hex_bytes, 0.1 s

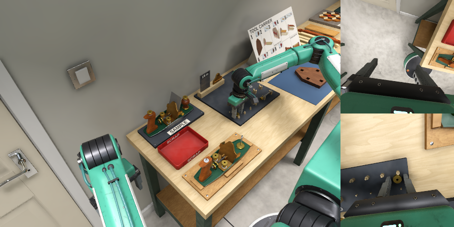R 254 864 884, 0 100 0, -76 -1 -65, 36. L -189 634 337, 0 100 0, 72 0 70, 110. Base. Camera 894, -6 69 73, 100 9 0

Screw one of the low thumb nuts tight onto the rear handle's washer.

80080380580C7F9800FFF800800800800800800000800800800
